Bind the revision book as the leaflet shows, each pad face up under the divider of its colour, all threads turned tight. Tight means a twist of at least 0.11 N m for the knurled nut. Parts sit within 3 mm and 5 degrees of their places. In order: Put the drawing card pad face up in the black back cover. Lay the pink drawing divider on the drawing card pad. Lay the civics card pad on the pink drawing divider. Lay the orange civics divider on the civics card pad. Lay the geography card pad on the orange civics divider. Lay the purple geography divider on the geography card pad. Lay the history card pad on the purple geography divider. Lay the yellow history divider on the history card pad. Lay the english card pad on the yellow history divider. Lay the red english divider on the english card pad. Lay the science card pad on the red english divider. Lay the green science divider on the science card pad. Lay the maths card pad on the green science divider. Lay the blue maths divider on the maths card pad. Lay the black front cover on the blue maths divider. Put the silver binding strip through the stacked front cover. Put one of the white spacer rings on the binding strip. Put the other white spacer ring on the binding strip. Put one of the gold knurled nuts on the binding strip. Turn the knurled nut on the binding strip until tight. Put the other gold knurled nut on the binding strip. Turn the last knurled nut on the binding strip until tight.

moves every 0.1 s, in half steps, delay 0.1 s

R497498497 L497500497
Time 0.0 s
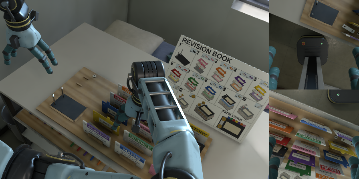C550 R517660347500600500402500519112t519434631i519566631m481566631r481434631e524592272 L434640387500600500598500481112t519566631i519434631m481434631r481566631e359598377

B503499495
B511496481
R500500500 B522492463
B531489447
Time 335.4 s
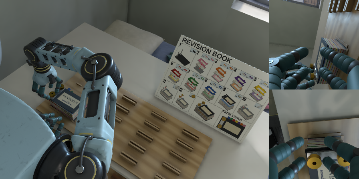C550 R432703410500600500552500585029t519477631i519523631m481522631r481478631e490626365 L447699373552510585510598482017t519517631i519484631m481484631r481516631e359691374

R498498476500362500500e514506500
R504500476500360500500e517506500
R506500476500360500500e517502500
R512500478499360499500
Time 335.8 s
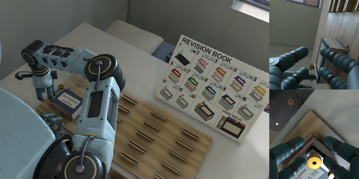C550 R431703406500600501472499596029t519477631i519523631m481522631r481478631e492626365 L447699373552510585510598482017t519517631i519484631m481484631r481516631e359691374

R515498481499362499500
R518500484499362499500
R521498490500362500500e521502498
R521500492499360499500e520502497
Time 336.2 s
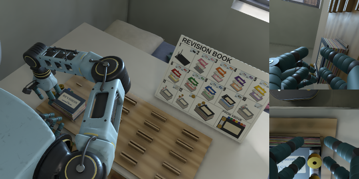C550 R434703403500600500410500543029t519477631i519523631m481522631r481478631e496627364 L447699373552510585510598482017t519517631i519484631m481484631r481516631e359691374

R521498498499360499500e517502497
R521500501499360499500e517508497
R521498507500362500500e517508497
R519498509500362500500e508508500
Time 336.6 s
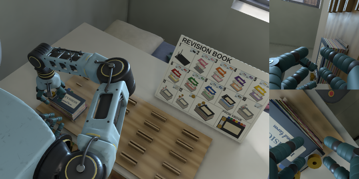C550 R437703403500600500408500461029t519477631i519523631m481522631r481478631e500628364 L447699373552510585510598482017t519517631i519484631m481484631r481516631e359691374

R514498514500362500500e503504500
R512500517500364500500
R507500515500384500500
R504498510500410500500
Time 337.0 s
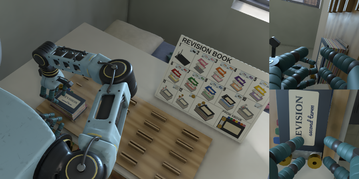C550 R440703406500600500466500406029t519477631i519523631m481522631r481478631e501629364 L447699373552510585510598482017t519517631i519484631m481484631r481516631e359691374

R502498504501446499500
hold
hold
R501500499
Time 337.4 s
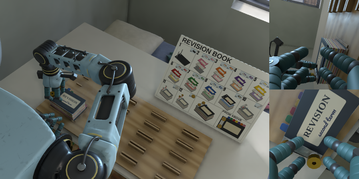C550 R440703407500600500497500400029t519477631i519523631m481522631r481478631e501630364 L447699373552510585510598482017t519517631i519484631m481484631r481516631e359691374

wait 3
Rt500504500i500495500m500495500r500504500
hold
Rt500504500i500495500m500495500r500504500
Rt500504500i500496500m500496500r500504500
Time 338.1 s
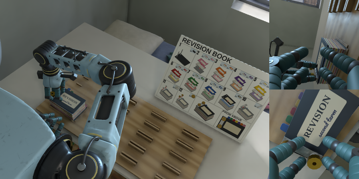C550 R440703407500600500497500400023t519480631i519520631m481519631r481480631e501630364 L447699373552510585510598482017t519517631i519484631m481484631r481516631e359691374

Rt500502499i500496499m500495498r500503499
Rt500507497i500488495m500486494r500512495
Rt500512495i500480491m500478490r500520491
Rt500511495i500482491m500477489r500521490
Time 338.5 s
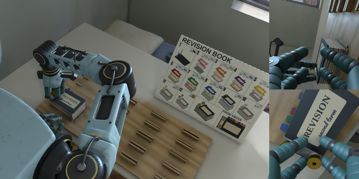C550 R440703407500600500497500400013t519484630i519514630m481517631r481483630e501630364 L447699373552510585510598482017t519517631i519484631m481484631r481516631e359691374

Rt500507497i500489494m500478490r500520491
Rt500501500i500498499m500483493r500515494
R500496497500512500500t500494503i500508504m500493498r500505499
R498498493500534500500t500492503i500512505m500497499r500501500
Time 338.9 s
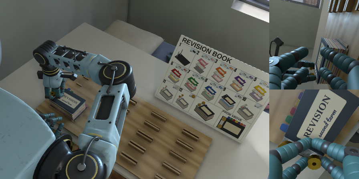C550 R440703407500600500496500400000t519491627i519504625m481517631r481483630e501630364 L447699373552510585510598482017t519517631i519484631m481484631r481516631e359691374

R498498487500566500500i500510504m500496499e503494500
R495498482501600501500t500500499i500501500m500490497r500508498e504490498
R491498480501624501500t500507498i500491496m500484494r500514495e500486500
R487500482500636500500t500511496i500484492m500478490r500520491e493492502
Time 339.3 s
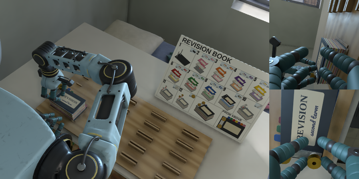C550 R440703405500600500455500411011t519485629i519512629m481517631r481483630e501629364 L447699373552510585510598482017t519517631i519484631m481484631r481516631e359691374

R484498485500640500500t500509496i500486493m500477489r500521490e490494502
R481498488500640500500t500504498i500493497m500480491r500518492e487494502
R480498492501640501500t500493504i500512506m500499500r500501501e487494502
R479498496501640501500e484496502
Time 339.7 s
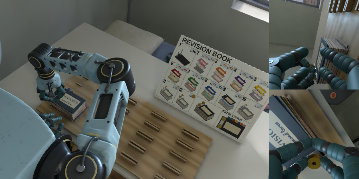C550 R437703403501600500404501473000t519491627i519504625m481516631r481484630e500628364 L447699373552510585510598482017t519517631i519484631m481484631r481516631e359691374

R480498501501640501500r500502501e480496503
R480500503499640501500m500497500e477498503
R482500508499638501500r500504500e475496503
R485500513500638500500m500496500
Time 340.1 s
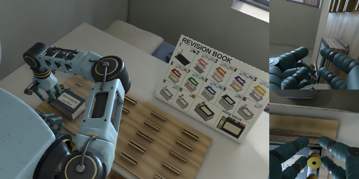C550 R433703403500600500416500554014t519485631i519515631m481518632r481482632e496627364 L447699373552510585510598482017t519517631i519484631m481484631r481516631e359691374

R488500516503638500500m500495499r500505499
R492500517503640500500
R496500518501640501500e482496502
R502500518501640501500m500494498r500506498e484494502
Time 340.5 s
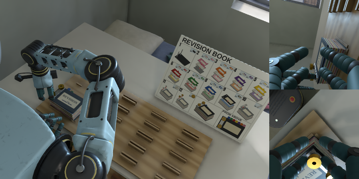C550 R431703406501600500484500599014t519485631i519515631m481518632r481482632e492627365 L447699373552510585510598482017t519517631i519484631m481484631r481516631e359691374

R506500520501640501500e487494502
R510500518501640501500r500506498e493496502
R512498514501626501500m500493498r500506498e496494502
R513498510503604500500r500507498e500492500
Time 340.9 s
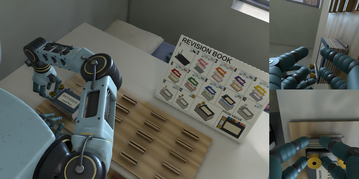C550 R432703410500600499563500578014t519485631i519515631m481518632r481483632e490626365 L447699373552510585510598482017t519517631i519484631m481484631r481516631e359691374

R510500504501572499500m500492497r500507497
hold
R501498499500514500500m500492497r500508497
Rm500491497r500508497
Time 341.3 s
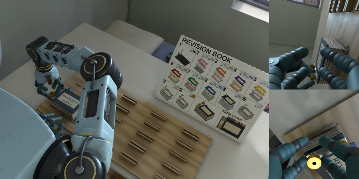C550 R433703411500600500588500547014t519485631i519515631m481517632r481483632e490625365 L447699373552510585510598482017t519517631i519484631m481484631r481516631e359691374

R500498497
Rr500509497
Rt500493500i500507500m500498498r500501498
Rm500499497r500500497
Rt500494500m500500498r500499498
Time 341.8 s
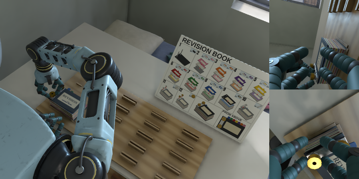C550 R433703411500600500589500546020t519482631i519518631m481518631r481482631e490625365 L447699373552510585510598482017t519517631i519484631m481484631r481516631e359691374

Ri500503500m500500498r500499498
Rm500501499r500498500
Rr500497501
R500498497500488500500m500501500r500497502
R497500494500464500500m500502501r500497502
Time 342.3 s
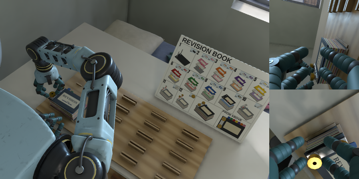C550 R433703411500600500589500547028t519478631i519522631m481520629r481480630e490625365 L447699373552510585510598482017t519517631i519484631m481484631r481516631e359691374

R493500490500430500500m500503502r500498501
R490500485500396500500e500504500
R490498479500372500500e501504501
R491498478500360500500e506502500
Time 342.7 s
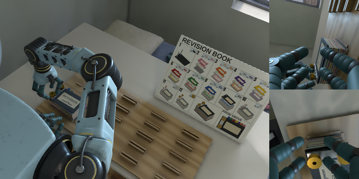C550 R432703410500600500560500580028t519478631i519522631m481523631r481478631e490626365 L447699373552510585510598482017t519517631i519484631m481484631r481516631e359691374

R495498476500356500500e511504500
R501500476499356501500e518506498
R506500476499356501500e520508499
R511500477500356500500e520504499
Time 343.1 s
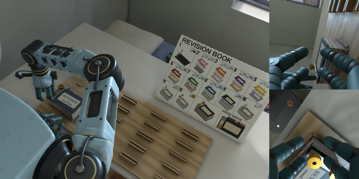C550 R431703406500600500478500597029t519477631i519522631m481523631r481477631e492626365 L447699373552510585510598482017t519517631i519484631m481484631r481516631e359691374

R515498481500356500500e525502497
R518498484500356500500e525502497
R520498488499370499500e523506497
R517498491499392499500e516506498
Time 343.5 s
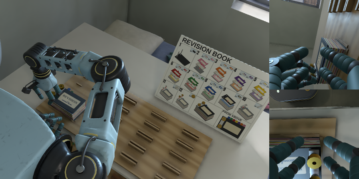C550 R433703403500600500411499546029t519477631i519522631m481523631r481477631e496627364 L447699373552510585510598482017t519517631i519484631m481484631r481516631e359691374

R513500495499426499500e510504498
R506500497500460500500
R503500497
hold
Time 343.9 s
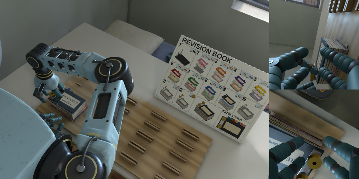C550 R435703403500600500400500505029t519477631i519522631m481523631r481477631e498628364 L447699373552510585510598482017t519517631i519484631m481484631r481516631e359691374

hold
Rt500506500i500495500m500494500r500505500
hold
Ri500495500r500505500
Rt500502499i500496499m500496499r500503499
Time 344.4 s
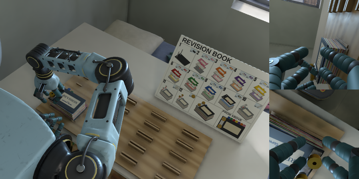C550 R435703403500600500400500505022t519482631i519519631m481519631r481480631e498627364 L447699373552510585510598482017t519517631i519484631m481484631r481516631e359691374

Rt500506497i500490496m500489496r500510496
Rt500510496i500484494m500483493r500516494
Rt500510497i500485494m500482493r500516494
Rt500506498m500483493r500516494
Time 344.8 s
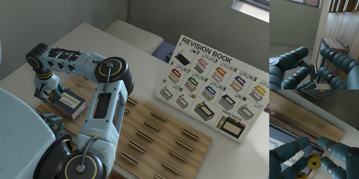C550 R435703403500600500400500505006t519488629i519510628m481517631r481483630e498628364 L447699373552510585510598482017t519517631i519484631m481484631r481516631e359691374

Rt500493503i500510504m500498500r500501501
hold
Ri500510504
Rr500503500
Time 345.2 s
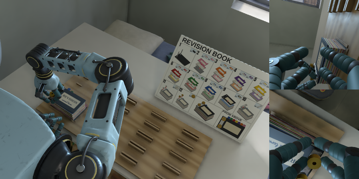C550 R435703403500600500400500505007t519487630i519510629m481518631r481482631e498627364 L447699373552510585510598482017t519517631i519484631m481484631r481516631e359691374

R500500497500502500500i500501500
R500500497500508500500t500503499i500495499m500493498r500508498
R497500497500516500500t500507497i500489496m500487495r500513495
R496500499500526500500t500510496i500484494m500482493r500518492
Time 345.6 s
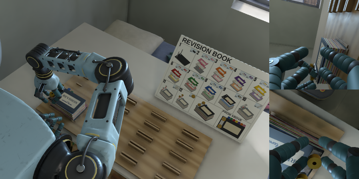C550 R435703403500600500400500507013t519485631i519514630m481518631r481483632e498627364 L447699373552510585510598482017t519517631i519484631m481484631r481516631e359691374

R496498499500534500500t500507497i500489495m500483493r500516493
R493498499500540500500t500503499i500495498m500485494r500515494
R493498499500544500500t500494503i500510504m500496500r500502500
R492498500500546500500
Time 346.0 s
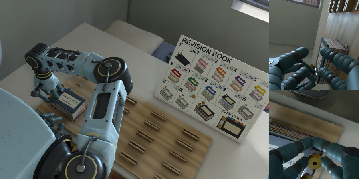C550 R435703403500600500403500525000t519492628i519504627m481517631r481484631e497628364 L447699373552510585510598482017t519517631i519484631m481484631r481516631e359691374

R493498502501548501500m500495500e490492502
R494500500501548501500m500494499r500504499
R496500502500546500500m500494499r500505499
R496500502500546500500m500493498r500506498
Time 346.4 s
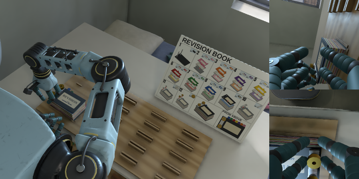C550 R433703403500600500414500551011t519486631i519513631m481517632r481482632e496627364 L447699373552510585510598482017t519517631i519484631m481484631r481516631e359691374

R496500502500546500500r500507498
R496500502500546500500m500492498
R497500503500542500500m500491497r500508497
R497500503500540500500
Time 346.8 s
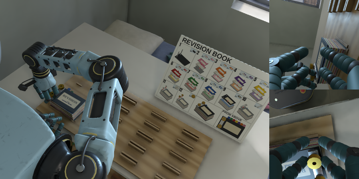C550 R432703404500600500431500573012t519486631i519514631m481517632r481483632e494627365 L447699373552510585510598482017t519517631i519484631m481484631r481516631e359691374

R497500503501536501500m500490497r500508497
R497500503501534501500r500509497
R499500501500532500500m500489496
R499500501500528500500r500510497e492492500
